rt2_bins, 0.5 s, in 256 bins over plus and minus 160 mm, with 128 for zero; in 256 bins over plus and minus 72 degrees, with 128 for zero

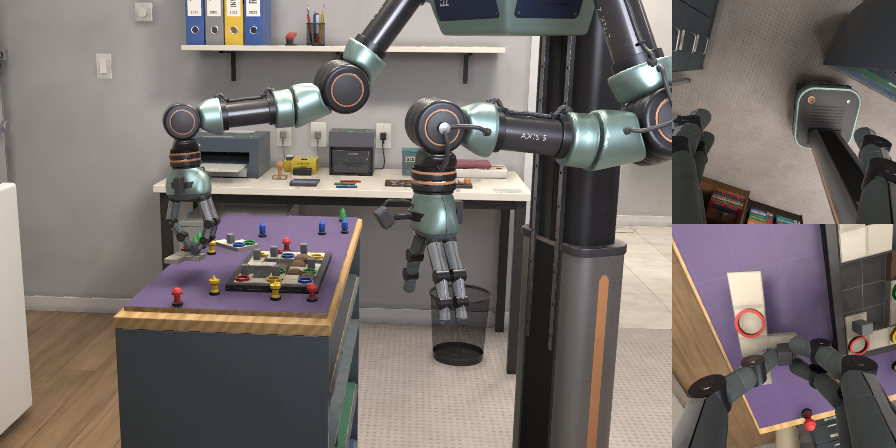R 544 -280 86, -7 5 -100, -83 54 8, 9, tips 0 -13 145, 12 13 146, -12 12 147. L 303 300 128, 0 0 -100, 0 -100 0, 126, tips 0 75 145, 12 -74 147, -12 -74 147. Base. Camera 748 1300 464, -29 -93 -21, -96 30 1

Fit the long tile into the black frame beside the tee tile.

0 70 123 135 127 128 72 255 128 128 128 128 127 128 128 128 128 128 128 128 128 128 128 0 128 128 128 128 128 128 128 128 128 128 128 128
